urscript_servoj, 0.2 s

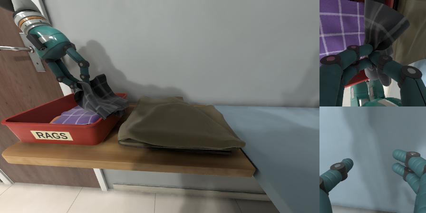R joints 108 80 -77 96 103 -91 0, 515 -312 158, -1 -1 -100, 77 64 -1, 59, tips 0 -39 146, 12 38 147, -12 38 147. L joints 124 132 -117 123 -61 59 -58, 347 404 101, 24 -44 -87, 41 -76 50, 0, tips 0 4 144, 12 -8 146, -12 -9 145. Torso joints 426. Base. Head 30 25. Camera 182 46 172, 78 45 -42, 50 -87 0
servoj([1.8783, 1.4005, -1.3482, 1.6783, 1.7894, -1.5892, 0.0047]) # right
rq_move(135) # right
set_thumb([0.000, -0.039, 0.146]) # right
set_index([0.012, 0.038, 0.147]) # right
set_middle([-0.012, 0.038, 0.147]) # right
servoj([2.1698, 2.2963, -2.0416, 2.1392, -1.0695, 1.0276, -1.0077]) # left
rq_move(255) # left
set_thumb([0.000, 0.004, 0.144]) # left
set_index([0.012, -0.008, 0.146]) # left
set_middle([-0.012, -0.009, 0.145]) # left
set_torso([0.426])
set_base([0.000, 0.000, 0.0000])
set_head([0.5243, 0.4354])

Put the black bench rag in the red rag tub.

rq_move(134) # right
servoj([2.1587, 2.3155, -2.0584, 2.1186, -1.0617, 1.0303, -1.0589]) # left
set_thumb([0.000, -0.021, 0.128]) # left
set_index([0.012, 0.013, 0.134]) # left
set_middle([-0.012, 0.012, 0.135]) # left
set_base([0.000, 0.000, -0.0003])
